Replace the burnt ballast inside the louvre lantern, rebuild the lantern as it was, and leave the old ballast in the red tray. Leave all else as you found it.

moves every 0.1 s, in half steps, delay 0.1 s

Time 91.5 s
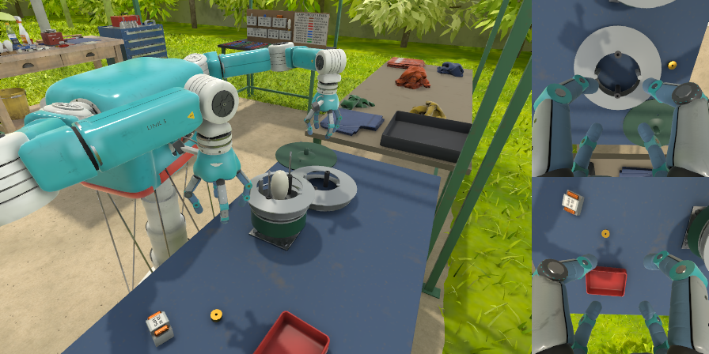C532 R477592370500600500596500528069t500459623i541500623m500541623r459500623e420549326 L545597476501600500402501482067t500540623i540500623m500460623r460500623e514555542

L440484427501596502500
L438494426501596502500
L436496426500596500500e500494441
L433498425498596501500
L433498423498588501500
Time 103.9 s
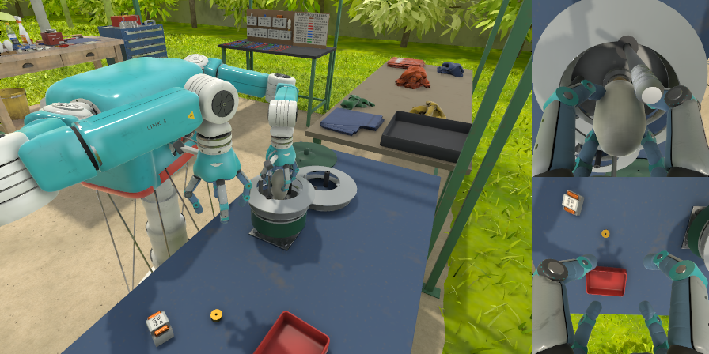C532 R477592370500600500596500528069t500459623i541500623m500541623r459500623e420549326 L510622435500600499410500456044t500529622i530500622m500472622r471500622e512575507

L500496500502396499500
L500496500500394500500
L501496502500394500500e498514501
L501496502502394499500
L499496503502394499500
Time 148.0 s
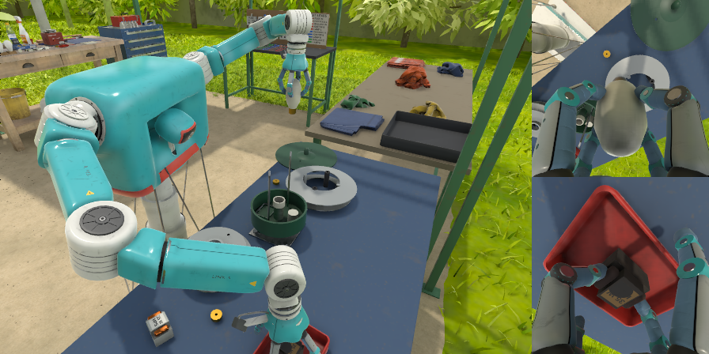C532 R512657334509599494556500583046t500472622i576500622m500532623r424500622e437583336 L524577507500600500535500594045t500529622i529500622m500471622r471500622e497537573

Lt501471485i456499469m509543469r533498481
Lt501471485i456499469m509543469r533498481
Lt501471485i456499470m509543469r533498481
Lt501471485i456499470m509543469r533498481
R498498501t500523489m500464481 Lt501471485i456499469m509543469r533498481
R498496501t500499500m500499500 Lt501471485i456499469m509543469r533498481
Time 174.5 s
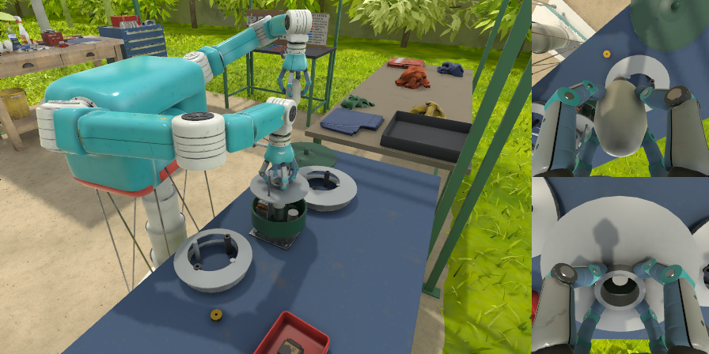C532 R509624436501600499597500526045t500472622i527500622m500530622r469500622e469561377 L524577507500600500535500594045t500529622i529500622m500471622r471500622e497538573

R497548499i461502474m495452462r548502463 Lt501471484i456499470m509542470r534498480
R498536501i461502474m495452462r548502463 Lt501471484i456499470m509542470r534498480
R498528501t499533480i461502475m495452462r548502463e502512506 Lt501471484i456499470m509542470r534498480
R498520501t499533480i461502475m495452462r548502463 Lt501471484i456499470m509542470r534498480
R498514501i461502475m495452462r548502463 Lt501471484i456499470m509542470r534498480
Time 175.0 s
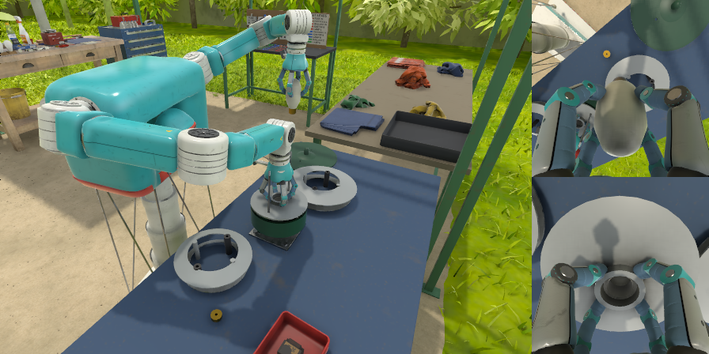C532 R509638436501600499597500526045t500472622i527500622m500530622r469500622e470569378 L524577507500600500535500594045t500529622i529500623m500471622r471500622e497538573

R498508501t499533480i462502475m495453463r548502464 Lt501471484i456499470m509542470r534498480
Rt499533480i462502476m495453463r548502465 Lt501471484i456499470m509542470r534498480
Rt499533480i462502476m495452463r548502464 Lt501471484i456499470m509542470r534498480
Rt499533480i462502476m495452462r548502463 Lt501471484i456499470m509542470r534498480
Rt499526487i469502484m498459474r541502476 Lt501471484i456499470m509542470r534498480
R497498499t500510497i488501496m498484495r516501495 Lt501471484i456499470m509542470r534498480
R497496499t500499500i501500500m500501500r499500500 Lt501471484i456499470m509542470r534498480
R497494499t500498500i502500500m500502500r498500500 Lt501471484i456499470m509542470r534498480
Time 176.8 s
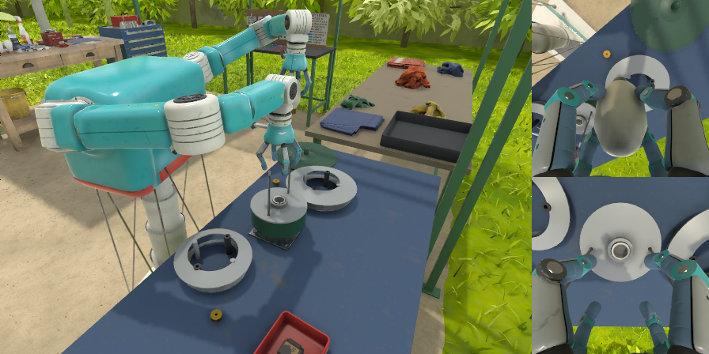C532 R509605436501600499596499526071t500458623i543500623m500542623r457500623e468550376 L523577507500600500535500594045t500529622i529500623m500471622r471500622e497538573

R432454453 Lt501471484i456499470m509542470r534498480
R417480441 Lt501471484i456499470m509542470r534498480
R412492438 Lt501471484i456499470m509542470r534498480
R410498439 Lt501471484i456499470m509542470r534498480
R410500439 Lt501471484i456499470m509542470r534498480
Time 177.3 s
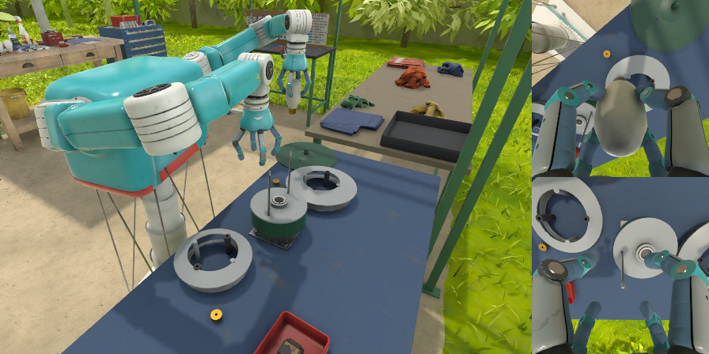C532 R492594424501600499596499526071t500457623i543500623m500542623r457500623e459544359 L524577507500600500535500594045t500529622i529500622m500471622r471500622e497538573

R410504437e435496425 Lt501471484i456499470m509542470r534498480
R415510440503500501500e431498430 Lt501471484i456499470m509542470r534498480
R420532444 Lt501471484i456499470m509542470r534498480
R429556452 Lt501471484i456499470m509542470r534498480
R448578463 Lt501471484i456499470m509542470r534498480
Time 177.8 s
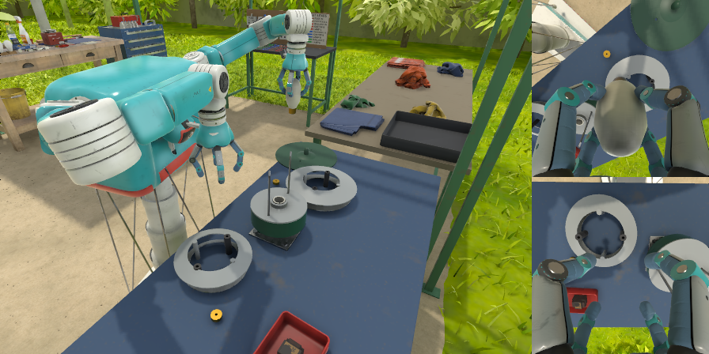C532 R468597407501600500597499526071t500457623i543500623m500542623r457500623e441544339 L523576507500600500535500594045t500529622i529500623m500471622r471500622e497537573

R464592474 Lt501471484i456499470m509542470r534498480
R479600486 Lt501471484i456499470m509542470r534498480
R489602493 Lt501471484i456499470m509542470r534498480
R495600497 Lt501471484i456499470m509542470r534498480
R497594499 Lt501471484i456499470m509542470r534498480
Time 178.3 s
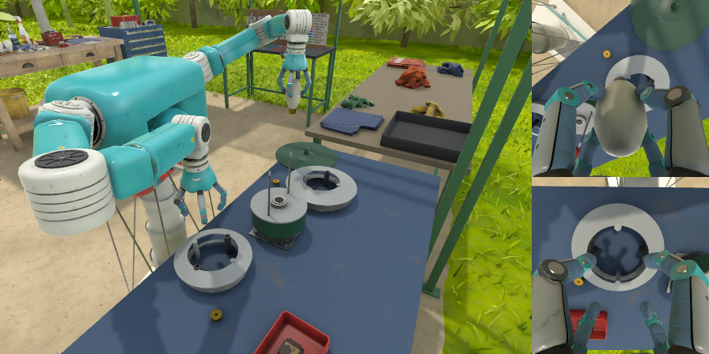C532 R459623400500600500597500526071t500457623i543500623m500542623r457500623e435559332 L523576507500600500535500594045t500529622i529500622m500471622r471500622e497537573

R497578499 Lt501471484i456499470m509542470r534498480
R498556501e504536505 Lt501471484i456499470m509542470r534498480
R500530500e504516505 Lt501471484i456499470m509542470r534498480
Lt501471484i456499470m509542470r534498480
R498498501 Lt501471484i456499470m509542470r534498480
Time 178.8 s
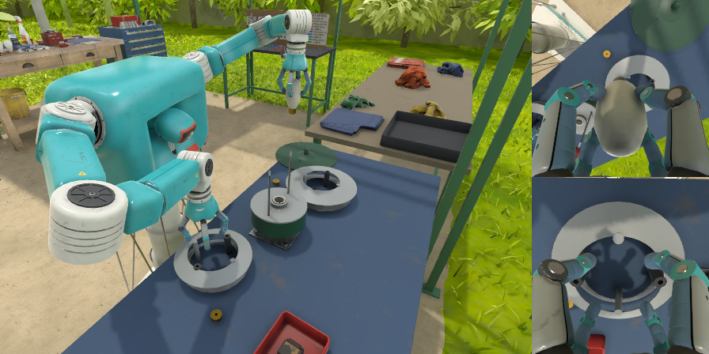C532 R459642400500600500597500526071t500457623i543500623m500542623r457500623e436571333 L523576507500600500535500594045t500529622i529500623m500471622r471500622e497537573

Lt501471484i456499470m509542470r534498480
R499500498 Lt501471484i456499470m509542470r534498480
R511514490 Lt501471484i456499470m509542470r534498480
R521532480498502501500 Lt501471484i456499470m509542470r534498480
R518546484 Lt501471484i456499470m509542470r534498480
R510552491 Lt501471484i456499470m509542470r534498480
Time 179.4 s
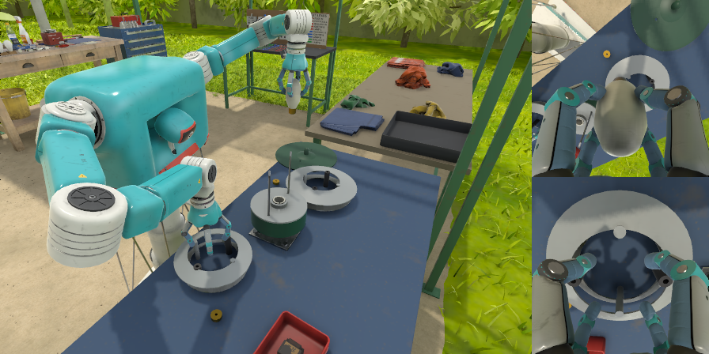C532 R462646398500600500597500525071t500457623i543500623m500542623r457500623e436573333 L523576507500600500535500594045t500529622i529500622m500471622r471500622e497537573

R503552497500500500500 Lt501471484i456499470m509542470r534498480
R499548498 Lt501471484i456499470m509542470r534498480
R498544501 Lt501471484i456499470m509542470r534498480
R498538501 Lt501471484i456499470m509542470r534498480
R498520501 Lt501471484i456499470m509542470r534498480
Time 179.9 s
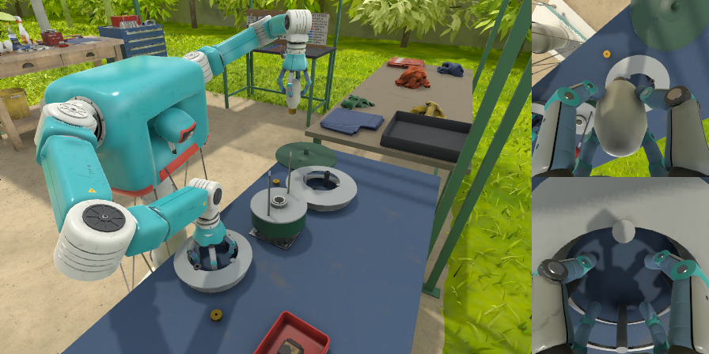C532 R463660397500600500597500525071t500457623i543500623m500542623r457500623e435582334 L523576507500600500535500594045t500529622i529500622m500471622r471500622e497537573

R498504501 Lt501471484i456499470m509542470r534498480
Lt501471484i456499470m509542470r534498480
Lt501471484i456499470m509542470r534498480
Rt500490500i510500500m500511500r490500500 Lt501471484i456499470m509542470r534498480
Rt500484501i515500501m500515501r486500501 Lt501471484i456499470m509542470r534498480
Rt500484501i514500501m500513501r487500501 Lt501471484i456499470m509542470r534498480
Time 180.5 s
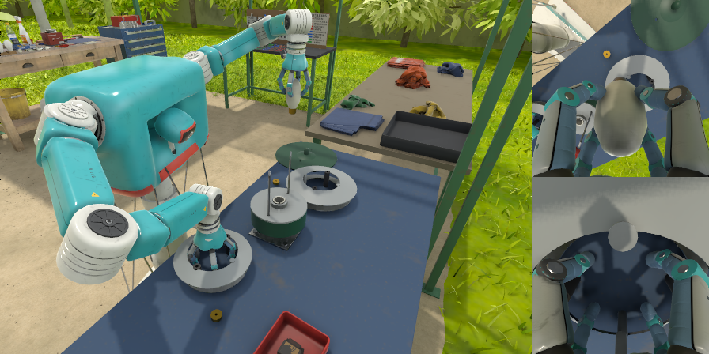C532 R463663397500600500597500525082t500452624i547500624m500547623r453500623e435584335 L524576507500600500535500594045t500529622i529500622m500471622r471500622e497537573

Rt500486500i511500501m500510501r490500501 Lt501471484i456499470m509542470r534498480
Rt500488499i510500500m500509500r491500500 Lt501471484i456499470m509542470r534498480
Rt500489498i510500499m500509500r491500500 Lt501471484i456499470m509542470r534498480
Rt500489498i512500498m500510499r491500499 Lt501471484i456499470m509542470r534498480
Rt500488497i515500496m500512498r489500498 Lt501471484i456499470m509542470r534498480
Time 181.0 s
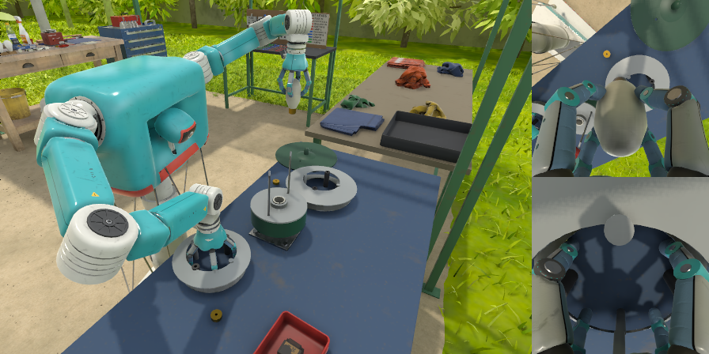C532 R463663397500600500597500525111t500436625i562500625m500561625r439500625e435584335 L524576507500600500535500594045t500529622i529500622m500471622r471500622e497537573

Rt500486495i519500493m500516495r485500496 Lt501471484i456499470m509542470r534498480
Rt500480491i525500489m500521492r481500494 Lt501471484i456499470m509542470r534498480
Rt500477488i526500487m500526488r476500490 Lt501471484i456499470m509542470r534498480
Rt500473486r474500488 Lt501471484i456499470m509542470r534498480
Lt501471484i456499470m509542470r534498480
R500496500 Lt501471484i456499470m509542470r534498480
R500484500 Lt501471484i456499470m509542470r534498480
R500468500 Lt501471484i456499470m509542470r534498480
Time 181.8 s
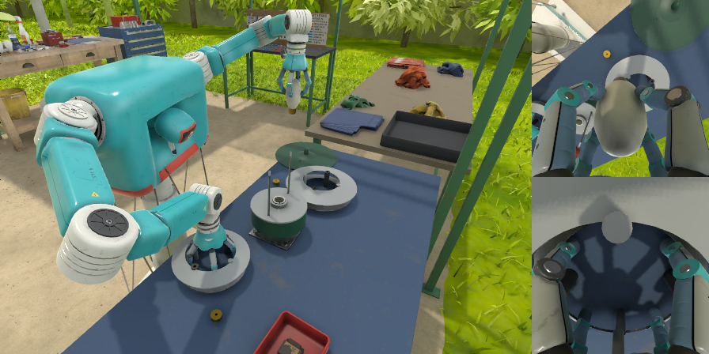C532 R463663397500600499597500525111t500437625i563500626m500562626r438500626e435584335 L523576507500600500535500594045t500529622i529500622m500471622r471500622e497537573

R498452501 Lt501471484i456499470m509542470r534498480
R499438503 Lt501471484i456499470m509542470r534498480
R499424503e504448492 Lt501471484i456499470m509542470r534498480
R500412500 Lt501471484i456499470m509542470r534498480
R498400501 Lt501471484i456499470m509542470r534498480
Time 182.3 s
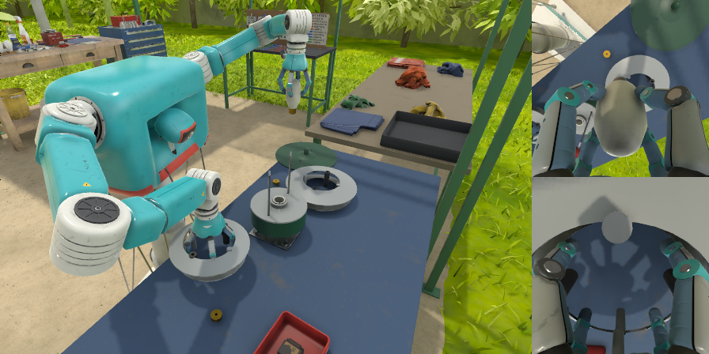C532 R463650397500600500597500525111t500437625i563500626m500562626r438500626e436575333 L523577507500600500535500594045t500529622i529500622m500471622r471500622e497538573

R499390503 Lt501471484i456499470m509542470r534498480
R499388503 Lt501471484i456499470m509542470r534498480
R499388503 Lt501471484i456499470m509542470r534498480
R501388504 Lt501471484i456499470m509542470r534498480
R504388507 Lt501471484i456499470m509542470r534498480
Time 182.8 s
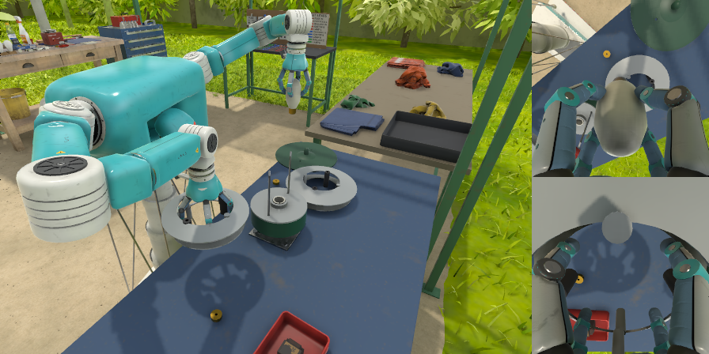C532 R463621397500600500597500525111t500437625i563500625m500562626r438500626e434558331 L524576507500600500535500594045t500529622i529500623m500471622r471500622e497538573

R515392514e506438517 Lt501471484i456499470m509542470r534498480
R527396523e520444527 Lt501471484i456499470m509542470r534498480
R542408539e537454536 Lt501471484i456499470m509542470r534498480
R557426551 Lt501471484i456499470m509542470r534498480
R571452561 Lt501471484i456499470m509542470r534498480
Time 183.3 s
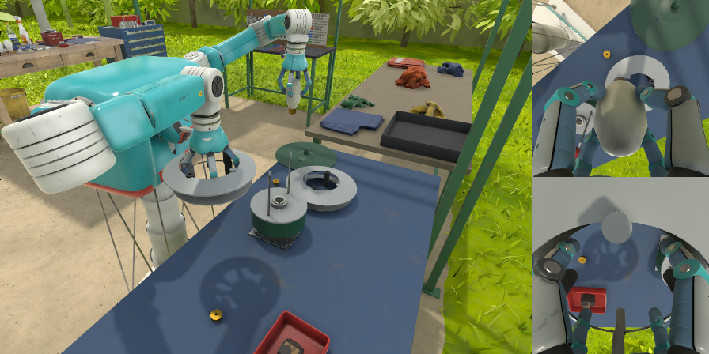C532 R469594402500600499597500525111t500437625i563500625m500562626r438500626e437542337 L523576507500600500535500594045t500529622i529500622m500471622r471500622e497538573

R579476567502500499500 Lt501471484i456499470m509542470r534498480
R581490568 Lt501471484i456499470m509542470r534498480
R581494568 Lt501471484i456499470m509542470r534498480
R580496569 Lt501471484i456499470m509542471r534498480
R578498569 Lt501471484i456499470m509542471r534498480
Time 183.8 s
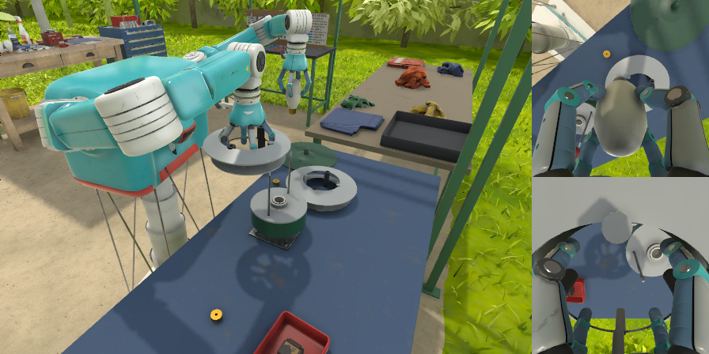C532 R491587420499600500597501525111t500437625i563500625m500562626r438500626e456540357 L524577507500600500535500594045t500529622i529500623m500471622r471500622e497537573

R570502559 Lt501471484i456499470m509542470r534498480
R557506546 Lt501471484i456499470m509542470r534498480
R540512531 Lt501471484i456499470m509542470r534498480
R523516520 Lt501471484i456499470m509542471r534498480
R509510510500498500500 Lt501471484i456499470m509542471r534498480
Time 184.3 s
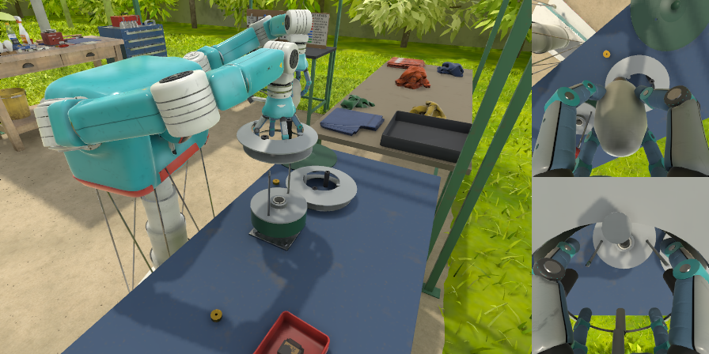C532 R508589435500600500597500525111t500437625i563500625m500562626r438500626e466542376 L524577507500600500535500594045t500529622i529500622m500471622r471500622e497537573

Lt501471484i456499470m509542470r534498480
Lt501471484i456499470m509542470r534498480
Lt501471484i456499470m509542471r534498480
R498498501e497494499 Lt501471484i456499470m509542471r534498480
R500506500499500498500 Lt501471484i456499470m509542470r534498480
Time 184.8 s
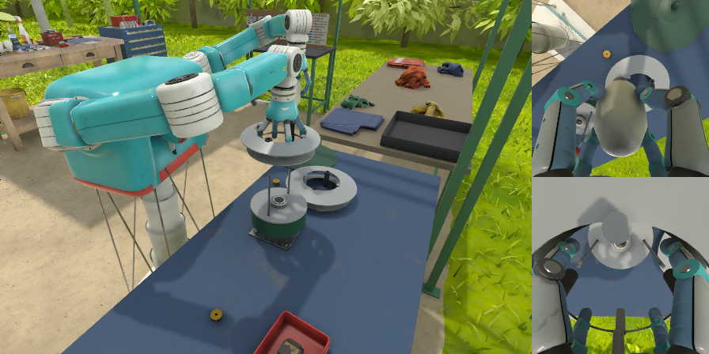C532 R510591436500600500596500526111t500437625i563500625m500562626r438500626e467544377 L524577507500600500535500594045t500529622i529500623m500471622r471500622e497537573

R503512501 Lt501471484i456499470m509542470r534498480
R503518501 Lt501471484i456499470m509542471r534498480
R501518502499500498500 Lt501471484i456499470m509542471r534498480
R498518501 Lt501471484i456499470m509542471r534498480
R496520501497500499500 Lt501471484i456499470m509542470r534498480
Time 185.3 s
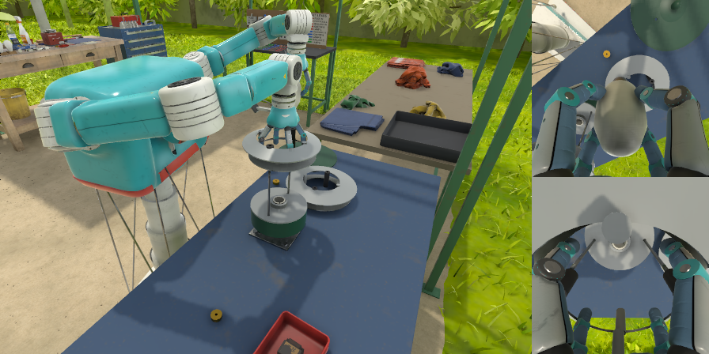C532 R511597436501600499596499526111t500437625i563500625m500562626r438500626e467545378 L524577507500600500535500594045t500529622i529500622m500471622r471500622e497538573

R496520501 Lt501471484i456499470m509542470r534498480
R500520500 Lt501471484i456499470m509542471r534498480
R502524499 Lt501471484i456499470m509542471r534498480
R500528500 Lt501471484i456499470m509542471r534498480
R500534500t500486496i515500495m500517494r484500494 Lt501471484i456499470m509542470r534498480
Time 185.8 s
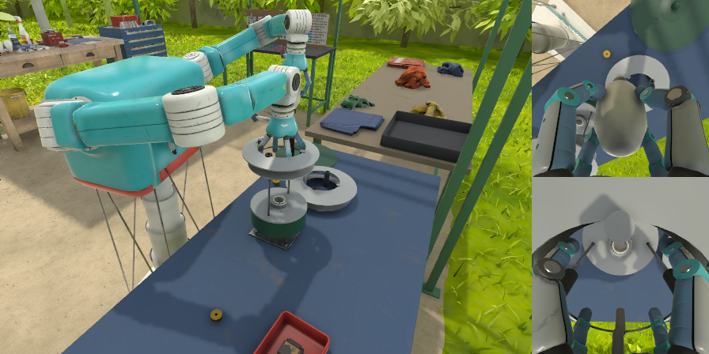C532 R510603436501600498597500526111t500437625i562500625m500562626r438500626e468549377 L523576507500600500535500594045t500529622i529500623m500471622r471500622e497538573

R502540499i518500494m500522491r477500490 Lt501471484i456499470m509542470r534498480
R502546499t500487496i521500492m500526488r474500488 Lt501471484i456499470m509542471r534498480
R502550499t500486495i526500488e501524496 Lt501471484i456499470m509542471r534498480
R502558499t500484493i526500487m500527488e501526497 Lt501471484i456499470m509542471r534498480
R502566499t500482492 Lt501471484i456499470m509542470r534498480
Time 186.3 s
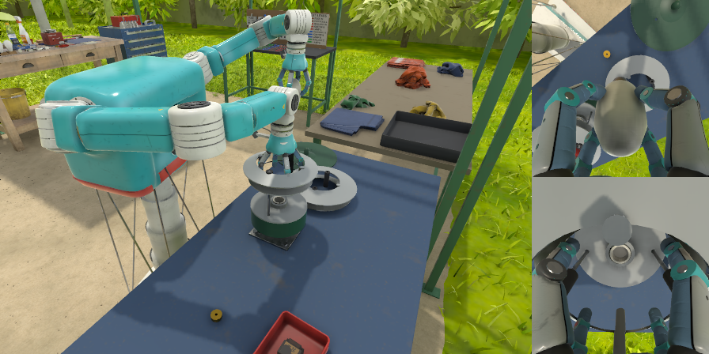C532 R510617436501600498597500525112t500437625i563500626m500562626r438500626e469555377 L523577507500600500535500594045t500529622i529500623m500471622r471500622e497538573

R502564499 Lt501471484i456499470m509542470r534498480
R502554499 Lt501471484i456499470m509542471r534498480
R502542499 Lt501471484i456499470m509542471r534498480
R502534499 Lt501471484i456499470m509542471r534498480
R502526499 Lt501471484i456499470m509542471r534498480
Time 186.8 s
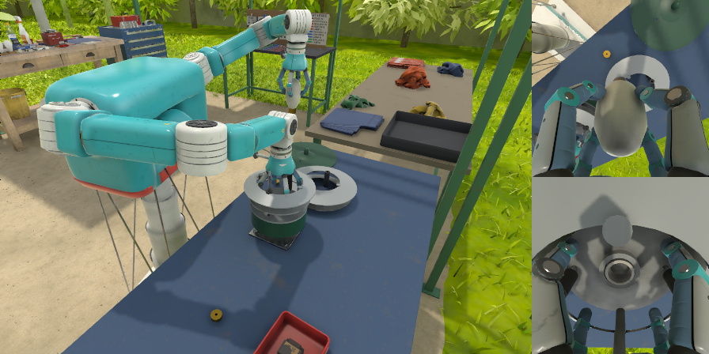C532 R510633436501600498597500525111t500437624i563500626m500562626r438500626e470564378 L523576507500600500535500594045t500529622i529500623m500471622r471500622e497538573

R502518499 Lt501471484i456499470m509542471r534498480
R502508499 Lt501471484i456499470m509542471r534498480
Lt501471484i456499470m509542471r534498480
Lt501471484i456499470m509542471r534498480
Lt501471484i456499470m509542471r534498480
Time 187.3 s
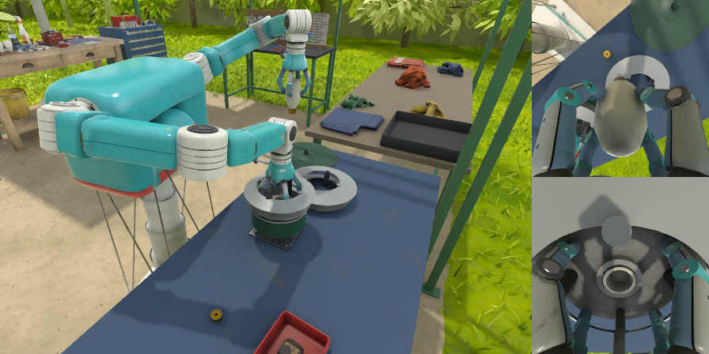C532 R510636436501600499597499525111t500437624i563500626m500562626r438500626e470567378 L523576507500600500535500594045t500529622i529500623m500471622r471500622e497538573

Rt500497499i503500497m500504497r496500497 Lt501471484i456499470m509542471r534498480
R502498499t500510499i495500497m500496497r504500497 Lt501471484i456499470m509542471r534498480
R502494499i494500498m500496497r504500497 Lt501471484i456499470m509542471r534498480
R500492500t500510499i492500499m500493498r506500498 Lt501471484i456499470m509542471r534498480
R498490501t500506499i489500499m500491499r509500499 Lt501471484i456499470m509542471r534498480
R498468501t500505500i489500500m500489500r511500500 Lt501471484i456499470m509542471r534498480
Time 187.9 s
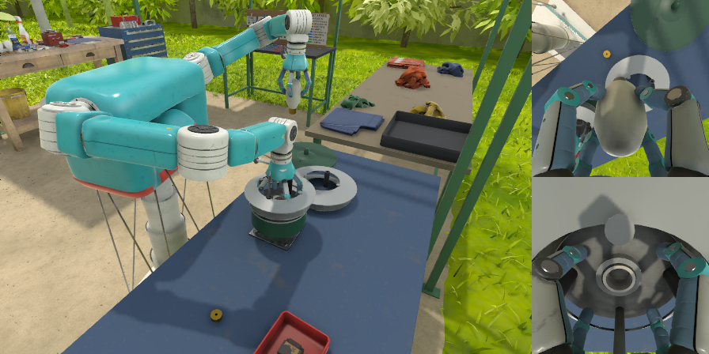C532 R511636436501600499597499526095t500447623i556500623m500555624r444500624e470567378 L524577507500600500535500594045t500529622i529500623m500471622r471500622e497538573

R498442501t500505500i490500500m500495500r511500500 Lt501471484i456499470m509542471r534498480
R498418501t500506500i495500500m500495500r505500500e496450495 Lt501471484i456499470m509542471r534498480e501500502
R497404499t500503500i499500500m500499500r501500500e494440496 L497496497t501471484i456499470m509542471r534498480
R498392501t500514498i473500493m500471493r527500493 L494498475500502500500t501471484i456499470m509542471r534498480e511492482
R496394499t500502500i498500500m500497500r503500500 L490498451500504500500t501471484i456499470m509542471r534498480
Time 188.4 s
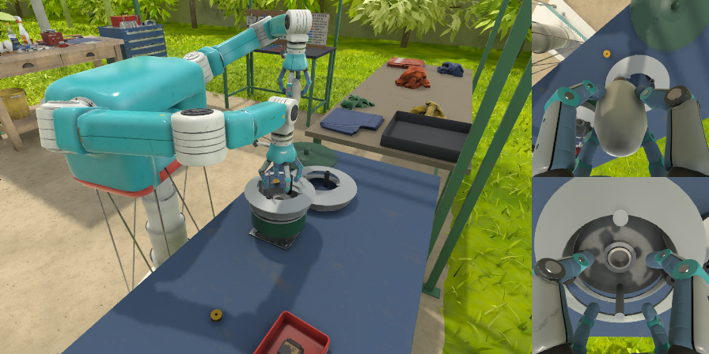C532 R511619436502600499596499526077t500455623i544500623m500546623r455500623e469557377 L523576507500600500535500593045t500529622i529500623m500471622r471500622e497538573

R492396490 L484498427500508500500t501471484i456499470m509542471r534498480
R485408473t500496501r489500502 L482500413500514500500t501471484i456499470m509542471r534498480
R469440445500496500500 L481500405500520500500t501471484i456499470m509542471r534498480
R454474418500490500500 L479498399500524500500t501471484i456499470m509542471r534498480
R447494404500480500500 L479498397500526500500t501471484i456499470m509542471r534498480
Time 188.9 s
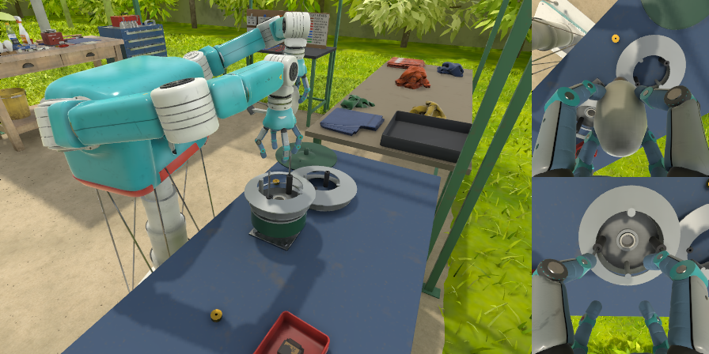C532 R507595430502600498596499527071t500457623i542500623m500542623r458500623e465544371 L520577487500600500545500589045t500529622i529500623m500471622r471500622e506536557

R448496406500472500500 L480500401497524499500t501471484i456499470m509542471r534498480
R449496409499464503500e438502415 L479500406497524499500t501471484i456499470m509542471r534498480
R448498408499458503500e434502423 L479498404500524500500t501471484i456499470m509542471r534498480
R450500405499456503500e426506423 L480500401500524500500t501471484i456499470m509542471r534498480
R450504405498454501500 L480504401497524499500t501471484i456499470m509542471r534498480
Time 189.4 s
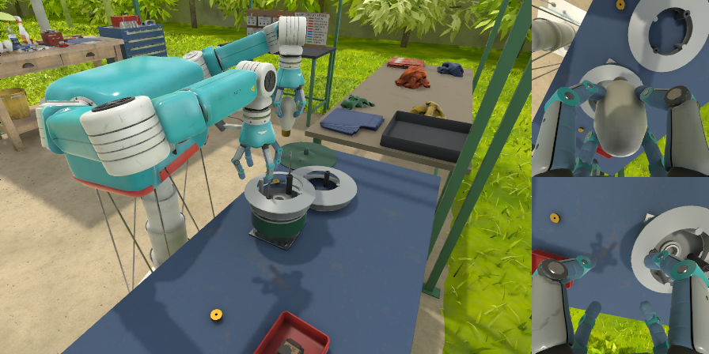C532 R494594404502600499584499554071t500457623i542500623m500542623r458500623e449545346 L515578460500600500565500576045t500529622i529500622m500471622r471500622e511536531

R450516411498454501500 L480516408497520499500t501471484i456499470m509542471r534498480
R453532416499456503500 L483532417500516500500t501471484i456499470m509542471r534498480
R458552423499456503500 L487560441t501471484i456499470m509542471r534498480
R463568432499454503500 L494584468t501471484i456499470m509542471r534498480
R469580443499454503500 L497590491497502499500t501471484i456499470m509542471r534498480
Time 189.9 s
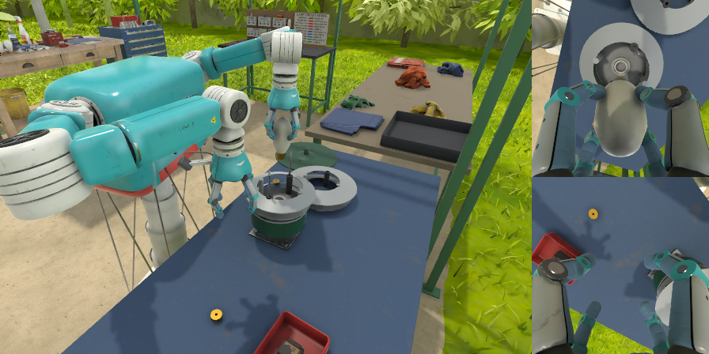C532 R481602379501600500555499584071t500457623i542500623m500542623r458500623e428550329 L510586436500600500577500564045t500529622i529500622m500471622r471500622e509541508

R474588452498454501500 L497584499t501471484i456499470m509542471r534498480
R477592455498454501500 L496568501500500500500t501471484i456499470m509542471r534498480
R478592459498454501500e471528489 L498550501t501471484i456499470m509542471r534498480
R479594463500458500500 L498526501t501471484i456499470m509542471r534498480
R480594466500462500500 L499506503t501471484i456499470m509542471r534498480
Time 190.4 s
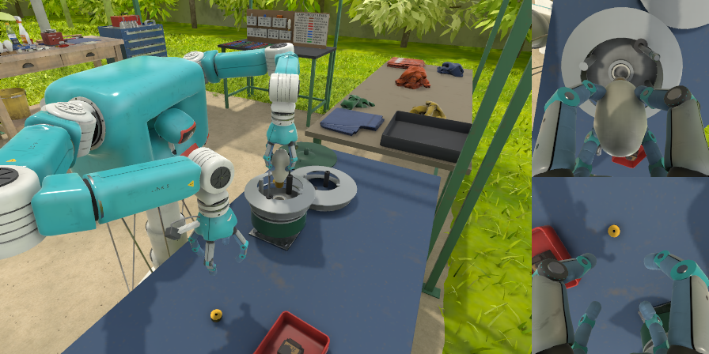C532 R474627365500600500514500599071t500457623i542500623m500542623r458500623e416560324 L510607434500600500577500564045t500529622i529500622m500471622r471500622e511552507

R484592471498472501500 L498496501t501471484i456499470m509542471r534498480
R487590479498482501500 Lt501471484i456499470m509542471r534498480
R492574490500490500500 Lt501471484i456499470m509542471r534498480
R496554495 Lt501471484i456499470m509542471r534498480
R497528499 Lt501471484i456499470m509542471r534498480
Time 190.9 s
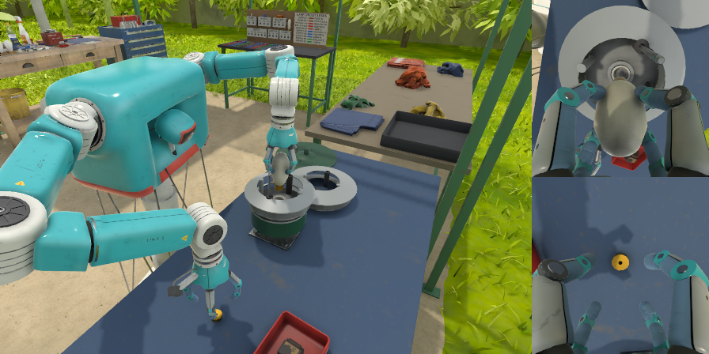C532 R471652359500600500491500600071t500457623i542500623m500542623r458500623e414570323 L510608434500600500577500564045t500529622i529500622m500471622r471500622e511552507

R498506501 Lt501471484i456499470m509542471r534498480
Lt501471484i456499470m509542471r534498480
Lt501471484i456499470m509542471r534498480
L498498501500498500500t501471484i456499470m509542471r534498480
L499504503500484500500t501471484i456499470m509542471r534498480
L501510502500468500500t501471484i456499470m509542471r534498480
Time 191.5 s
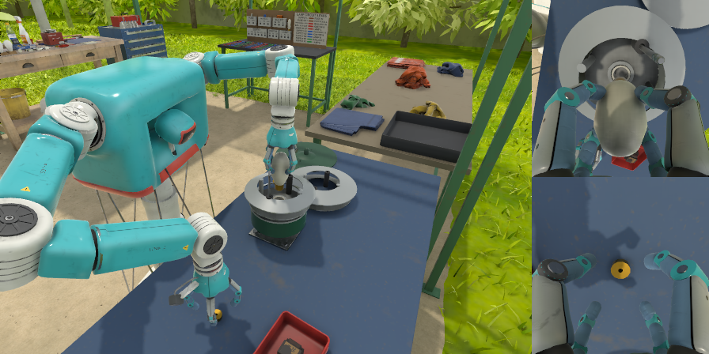C532 R471656358500600500491500600071t500457623i542500623m500542623r458500623e414573323 L510608435500600500577500564045t500529622i529500622m500471622r471500622e511552507

L501512502499456498500t501471484i456499470m509542471r534498480
L498512501501448497500t501471484i456499470m509542471r534498480
R498498501 L498510501500448500500t501471484i456499470m509542471r534498480
L498510501500456500500t501471484i456499470m509542471r534498480
L499512503500470500500t501471484i456499470m509542471r534498480
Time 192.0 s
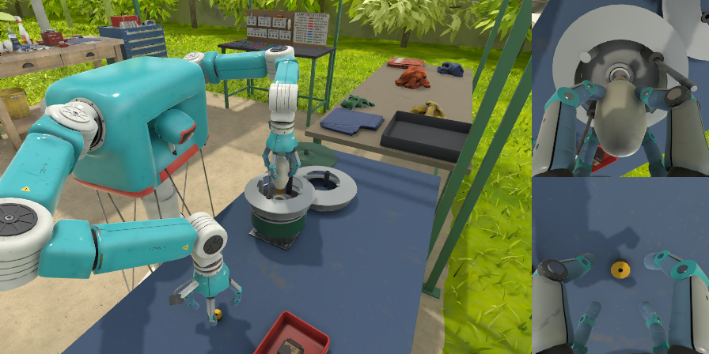C532 R471656358500600500491500600071t500457623i542500623m500542623r458500623e414573323 L511612435500600500545500589045t500529622i529500622m500471622r471500622e511553507

L498516501500482500500t501471484i456499470m509542471r534498480
L498520501500492500500t501471484i456499470m509542471r534498480
L498524501t501471484i456499470m509542471r534498480
L498524501t501471484i456499470m509542471r534498480
L498522501t501471484i456499470m509542471r534498480
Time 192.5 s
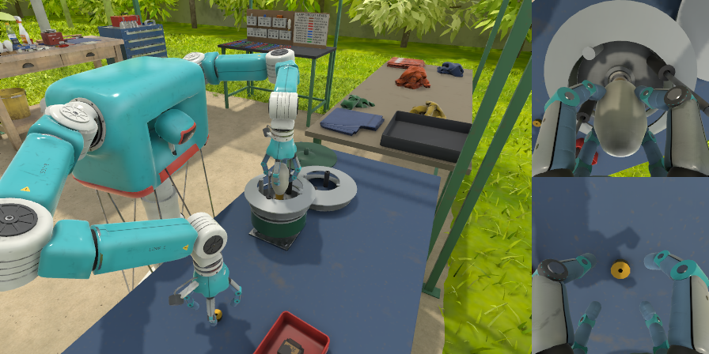C532 R471656358500600500491500600071t500457623i542500623m500542623r458500623e414573323 L511618435500600500530500595045t500529622i529500622m500471622r471500622e512556507

L498514501t501471484i456499470m509542471r534498480
Lt501471484i456499470m509542470r534498480
Lt501471484i456498471m509542471r534498480
Lt501471484i456499471m509542471r534498480
Lt501471484i456498471m509542471r534498480
L501498502500504500500t501471484i456498471m509542471r534498480
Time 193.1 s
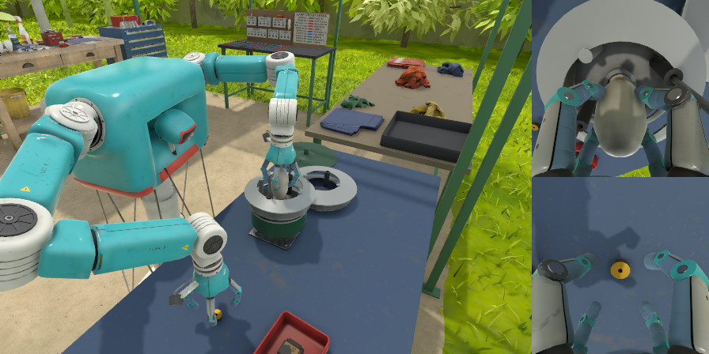C532 R471656358500600500491500600071t500457623i542500623m500542623r458500623e414573323 L510621435500600500530500595045t500529622i529500623m500471622r471500622e512558507

L501498502500506500500t501471484i456498470m509542471r534498480
L499498503500508500500t501471484i456498471m509542471r534498480
L499498503500510500500t501471484i456498471m509542471r534498480
L501500502500514500500t501471484i456498470m509542471r534498480
L499500503500524500500t501471484i456498470m509542471r534498480
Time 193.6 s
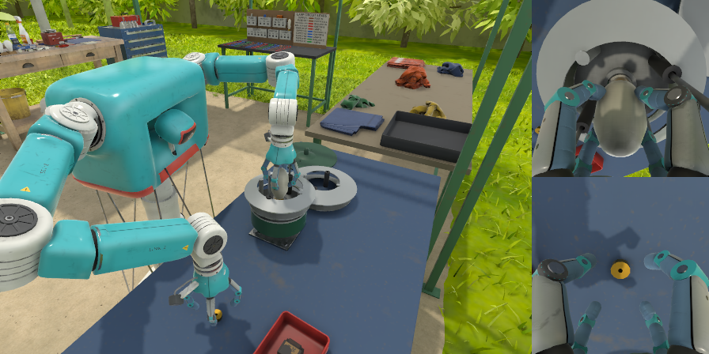C532 R471656358500600500491500600071t500457623i542500623m500542623r458500623e414573323 L510621435500600500537500593045t500529622i529500623m500471622r471500622e512558507

L499500503500558500500t501471484i456498471m509542471r534498480
L501500502500592500500t501471484i456498470m509542471r534498480
L501500502500606500500t501471484i456498470m509542471r534498480
L499500503500610500500t501471484i456498471m509542471r534498480
L501500502500610500500t501471484i456498470m509542471r534498480
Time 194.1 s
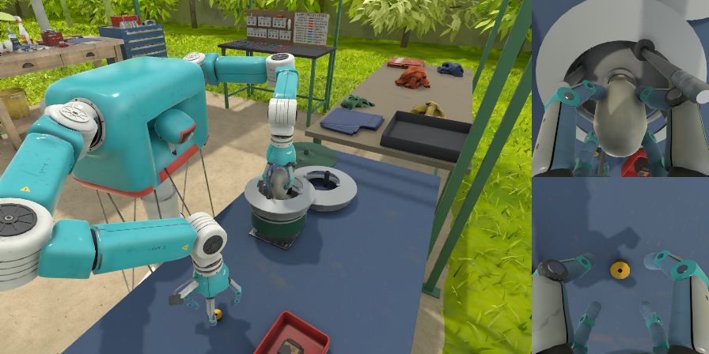C532 R471656359500600500491500600071t500457623i542500623m500542623r458500623e414573323 L510621435501600500588499547045t500529622i529500622m500471622r471500622e512559507

L501500502500610500500t501471484i456498470m509542471r534498480
L501500502500610500500t501471484i456498470m509542471r534498480
L501500502501608502500t501471484i456498470m509542471r534498480
L501500502501610502500t501471484i456498470m509542471r534498480
L501500502500608500500t501471484i456498469m509542470r534498480
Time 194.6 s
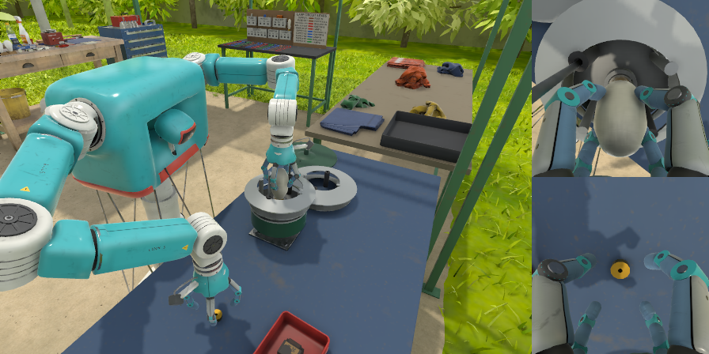C532 R471656358500600500491500600071t500457623i542500623m500542623r458500623e414573323 L510622435500600500585500448045t500529622i529500622m500471622r471500622e512560507

L501500502500608500500t501471484i456498470m509542470r534498480
L501500502501608502500t501471484i456498470m509542470r534498480
L501500502501610502500t501471484i456498470m509542471r534498480
L501500502500610500500t501471484i456498470m509542470r534498480
L501500502500610500500t501471484i456498470m509542470r534498480
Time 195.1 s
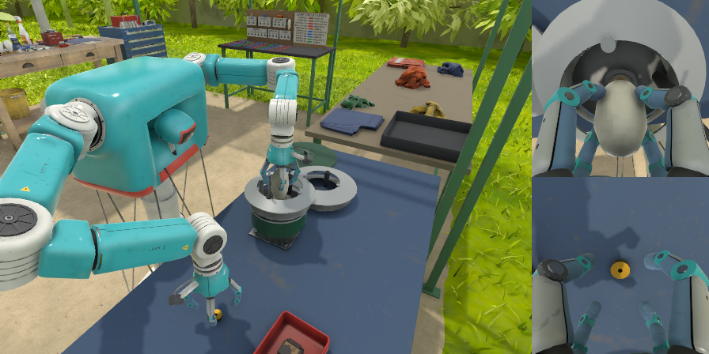C532 R471656359500600500491500600071t500457623i542500623m500542623r458500623e414573323 L510622435500600500499500400045t500529622i529500622m500471622r471500622e512562507

L501500502500608500500t501471484i456498470m509542470r534498480
L500500500500608500500t501471484i456498470m509542470r534498480
L500500500502608499500t501471484i456498470m509542470r534498480
L499500503502610499500t501471484i456498470m509542470r534498480
L499500503500610500500t501471484i456498471m509542471r534498480
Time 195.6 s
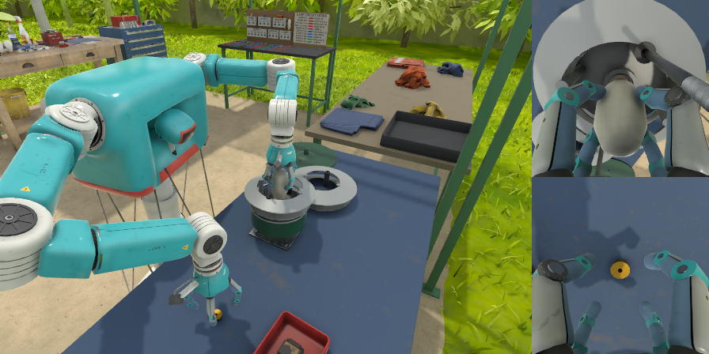C532 R471656359500600500491500600071t500457623i542500623m500542623r458500623e414573323 L510622435501600500414500449045t500529622i529500622m500471622r471500622e512563507

L501500502500608500500t501471484i457498472m509542470r534498480
L498500501502610499500t501471484i457498472m509542470r534498480
L498500501502610499500t501471485i457498472m509542471r534498481
L499500503500610500500t501471485i457498472m509542471r534498481
L499500503500608500500t501471484i456498471m509542470r534498480
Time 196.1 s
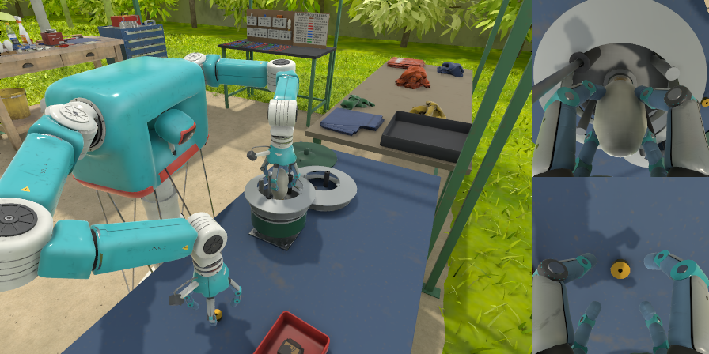C532 R471656358500600500491500600071t500457623i542500623m500542623r458500623e414573323 L510622435500600500412501548045t500529622i530500622m500471622r471500622e512563507

L499500503502610499500t501471485i457498472m509542471r534498481
L499500503502608499500t501471484i457498472m509542470r534498480
L499500503500602500500t501471485i457498472m509542471r534498481
L499500503500564500500t501471484i456498471m509542471r534498480
Lt501471485i456498471m509542471r534498481
